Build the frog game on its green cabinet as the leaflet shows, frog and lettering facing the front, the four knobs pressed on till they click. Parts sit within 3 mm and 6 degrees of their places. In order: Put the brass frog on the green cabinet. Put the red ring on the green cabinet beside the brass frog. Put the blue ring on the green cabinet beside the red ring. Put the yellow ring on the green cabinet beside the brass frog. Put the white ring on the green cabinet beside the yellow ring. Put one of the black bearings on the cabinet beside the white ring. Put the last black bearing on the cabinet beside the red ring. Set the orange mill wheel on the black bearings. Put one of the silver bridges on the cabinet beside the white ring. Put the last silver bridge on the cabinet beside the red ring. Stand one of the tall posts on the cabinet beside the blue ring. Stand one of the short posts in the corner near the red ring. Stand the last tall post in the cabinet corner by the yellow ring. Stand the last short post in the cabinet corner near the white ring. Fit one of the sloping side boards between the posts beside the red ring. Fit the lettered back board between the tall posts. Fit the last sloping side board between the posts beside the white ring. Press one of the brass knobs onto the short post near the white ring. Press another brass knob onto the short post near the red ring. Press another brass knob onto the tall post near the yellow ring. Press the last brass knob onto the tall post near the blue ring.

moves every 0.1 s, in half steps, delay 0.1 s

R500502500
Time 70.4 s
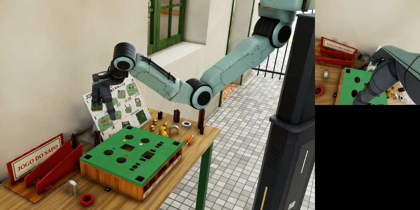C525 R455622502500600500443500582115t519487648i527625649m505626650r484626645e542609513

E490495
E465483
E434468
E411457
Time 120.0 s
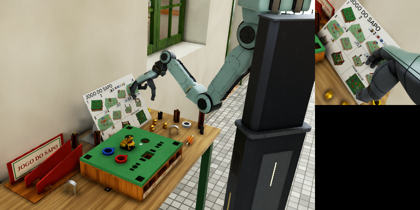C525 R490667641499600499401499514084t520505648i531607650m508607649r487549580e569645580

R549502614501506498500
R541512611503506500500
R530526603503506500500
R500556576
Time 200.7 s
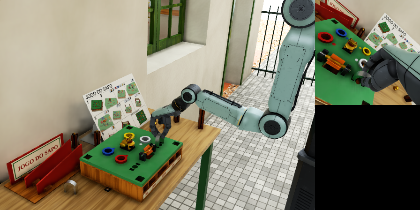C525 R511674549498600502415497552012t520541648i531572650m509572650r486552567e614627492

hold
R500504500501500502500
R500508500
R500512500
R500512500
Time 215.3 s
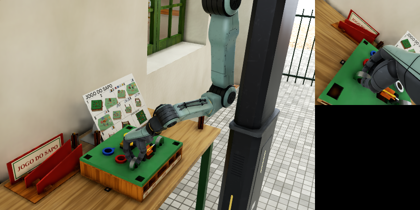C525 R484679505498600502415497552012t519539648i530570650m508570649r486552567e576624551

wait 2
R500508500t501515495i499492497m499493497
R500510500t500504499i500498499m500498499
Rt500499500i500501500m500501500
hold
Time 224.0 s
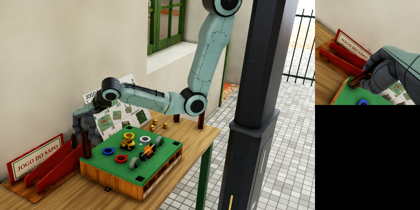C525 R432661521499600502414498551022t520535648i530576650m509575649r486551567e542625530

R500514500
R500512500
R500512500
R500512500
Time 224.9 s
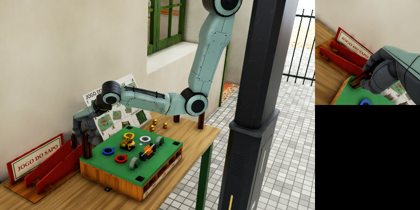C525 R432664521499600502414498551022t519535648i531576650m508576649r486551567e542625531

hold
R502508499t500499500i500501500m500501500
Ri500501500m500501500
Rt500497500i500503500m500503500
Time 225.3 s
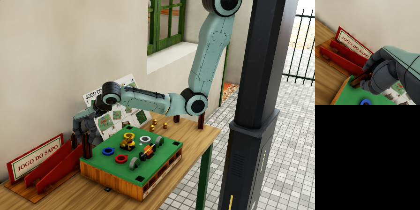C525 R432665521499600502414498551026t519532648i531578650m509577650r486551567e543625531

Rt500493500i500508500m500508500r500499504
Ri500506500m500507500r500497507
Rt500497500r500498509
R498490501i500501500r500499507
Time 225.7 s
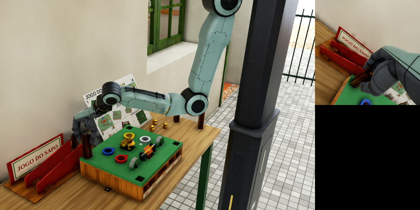C525 R432665521499600502414498551039t519526648i531584650m509585650r486549572e543625531

R500472500t500497500i500504500m499504500r500500505
R497452505502498499500t500493500i500508500m499507500r500500503
R492436515502496499500t500490500i500510500m500510500
R480440541503492497500t500492500i500509500m500508500r500500501
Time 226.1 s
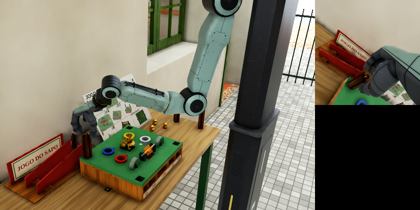C525 R432657522499600503413498550048t519522648i531590650m508590650r486548579e541625530

R463464575505484496500m500505500
R451488599508480498500
R448498606508480500500
R450504605508480500500
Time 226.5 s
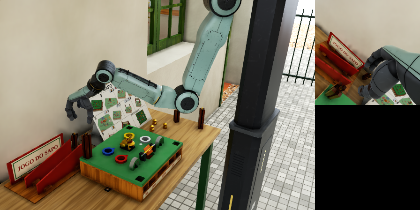C525 R425650536501600506409498540061t519516648i531597650m508596650r486548579e534623533

R450510603510480499500
R452526598510480499500
R455548591509480502500
R462572579509480502500
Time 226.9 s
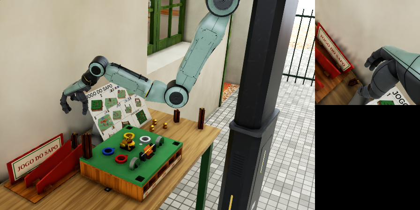C525 R414652559501599513403498525061t519516648i531597650m508597650r486548579e526621539

R471594560509480502500
R483598536509482504500
R492588517507486504500
R497568505505490503500
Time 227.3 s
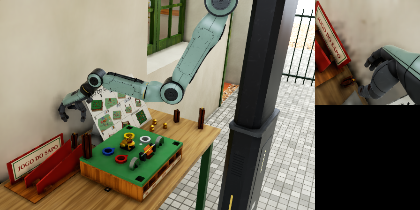C525 R407672574498598519400496509061t519516648i531597650m508597650r486548579e522619544

R500548500503494503500
R501530498
hold
hold
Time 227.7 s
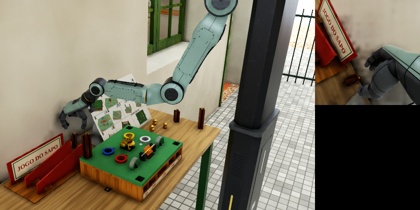C525 R407681574496598521400494505061t519516648i531597650m508597650r486548579e523619545

hold
R498518499502498499500t501505500i500496500m500497500
R496532499506498498500t501508500i500493500m500493500
R496544499508498498500t500511500i500490500m500490500
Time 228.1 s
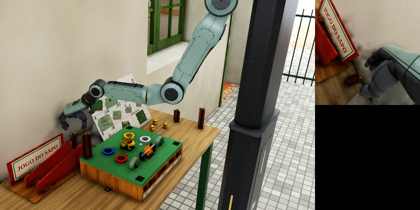C525 R406683574496597522400495504058t519518648i531595650m508595650r486548579e522619545

R496552499506500500500t500511500i500489500m500489500
R498548499504500501500t500509500i500489500m500489500
R498538501t500508500i500489500m500489500
R498528501t500508500i500494500m500494500
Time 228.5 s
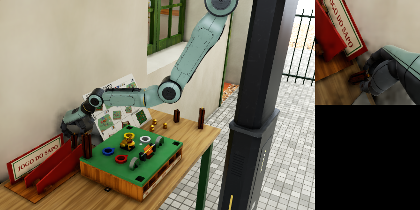C525 R405693574496596526400495504032t520530648i531582650m508582650r486548579e520618545

R500518500t500507500i500494500m500495500
R500510500t500501499i500497499m500498499
Rt501509497i499493498m500493497r500500498
Rt502519493i498489496m500490495r500500496
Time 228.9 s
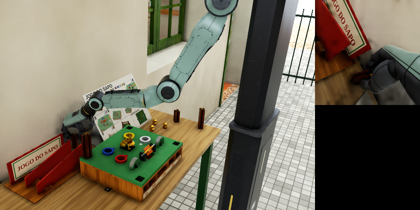C525 R405696574496596526400495504025t519533649i531577650m508577650r486548579e518617545

Rt503523493i498489497m499489496
Rt503523493i498488496m499489496r500500496
Rr500500497
Rr500500497
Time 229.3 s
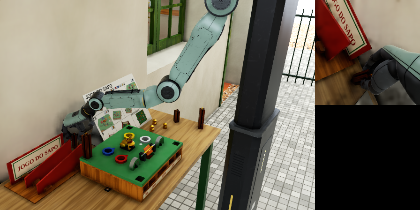C525 R405696574496596526400495504022t519535648i530576650m508576649r486549575e518617545

Rr500501497
hold
Rr500501497
R500500500
R500480500500498500500r500501497
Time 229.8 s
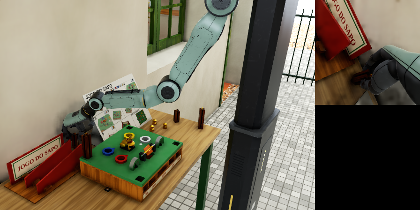C525 R405696574496596526400495504022t519535648i530575649m508575649r486550571e518617545

R500456500500496500500
R503428497500490500500
R509410493500484500500t502523493r500501499
R515396486499480498500
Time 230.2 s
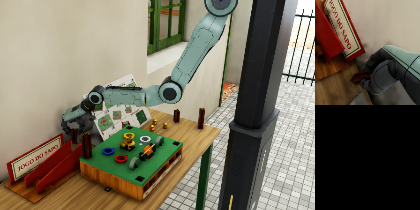C525 R406686574495596526400495499022t520535648i530575649m508575649r486551568e522619544

R523390477499478498500
R538394465499476498500
R551402451499476498500
R563420435499476498500
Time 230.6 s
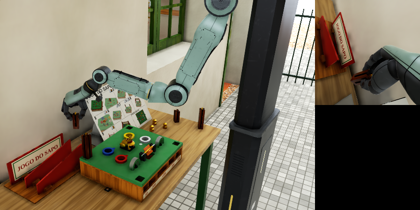C525 R411662568491596525402495483022t519535648i530575649m508575649r486551567e528621543

R574438423499476496500
R582460415499476496500
R586478412499474498500
R589492409499474498500
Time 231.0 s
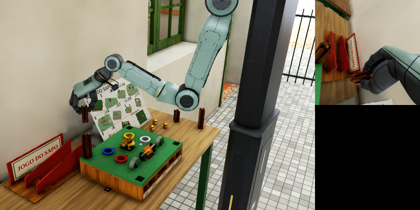C525 R427648552487596523406496465022t519535648i530575649m508575649r486551567e540624539

R589500409499476496500
R589504409499476496500
R589504409497476497500
R591504408497476497500
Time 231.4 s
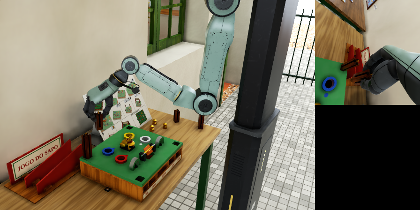C525 R446646532483596521415496448022t519535648i530575649m508575649r486551567e557627536

R591504408499474498500
R589508409499474498500
R589514409497476497500
R586522412497476497500
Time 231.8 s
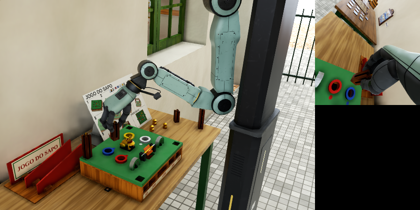C525 R466646512480596518426497433022t519535648i530575649m508575649r486551567e574626538

R581530417499476498500
R574548423499478498500
R569570427498476499500
R552582446498478499500
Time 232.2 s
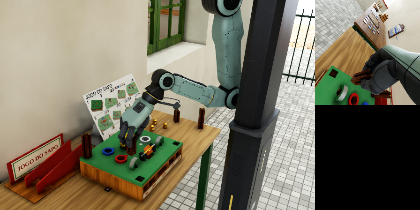C525 R483653494478596515439499421022t519535648i530575649m508575649r486551567e585623547

R529582471498482499500
R511566489498488499500
R503548497
R502528499
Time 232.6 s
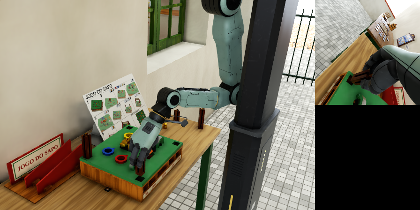C525 R491667486477597512449499414022t519535648i530575649m508575649r486551567e588621553

R502512499
hold
hold
hold
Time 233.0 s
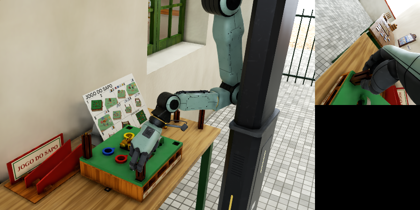C525 R491672486477597511450498413022t519535648i530575649m508575649r486551567e588621553

hold
R500502500500498500500
R500506500
R500512500
R500514500
R500512500
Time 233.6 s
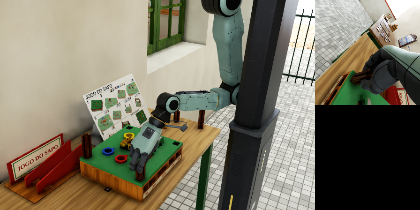C525 R491673486477597511451498413022t519535648i530575649m508575649r486551567e588621553

R500512500
R502514499
R502514499
R500514500
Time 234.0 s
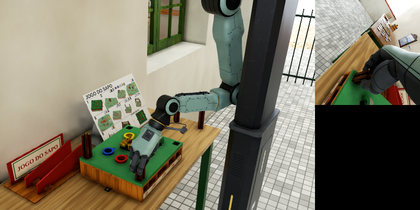C525 R491675486477597511451498413022t519535648i530575649m508575649r486551567e588621553

R500512500
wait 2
Rt501514496i499493498m500494498
R500508500t500502500i500499500m500499500
Rt500499500i500501500m500501500
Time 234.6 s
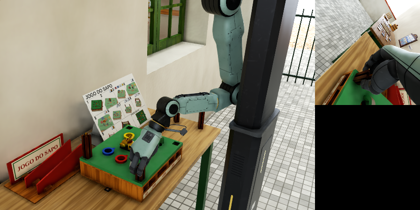C525 R491677486477597511451498413022t519534648i530575649m508575649r486551567e588621553

hold
Rt501500500i500501500m500501500
Rt501500500i500501500m500501500
Rt500496500i500504500m500504500
Rt500494500i500507500m500507500r500498505
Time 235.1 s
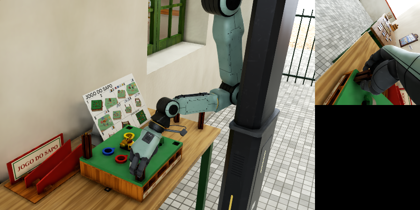C525 R491677486477597511451498413026t519532648i530577650m508577649r486551567e588621553

Rr500499506
R500502500t501498500r500499506
R500498500i500502500m500502500r500499507
R500480500t501497500i500505500m500505500r500499506
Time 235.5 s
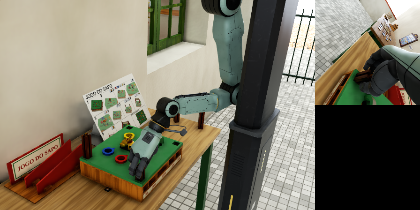C525 R491677486477597511451498413038t519527648i530584650m508584649r486550573e588621553

R501460502499504498500t500493500i500508500m500508500r500499505
R501442510499516498500t500490500i500510500m500510500
R496432524500530500500t500491500i500508500m500508500
R479438543499544498500
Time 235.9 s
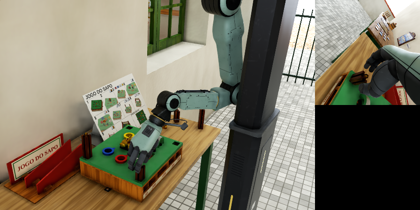C525 R491671486478597511448498414048t519523648i530590650m508590649r486549579e589621553

R458450559499552496500
R444456567499556496500
R439458573499556498500
R446458581499554498500
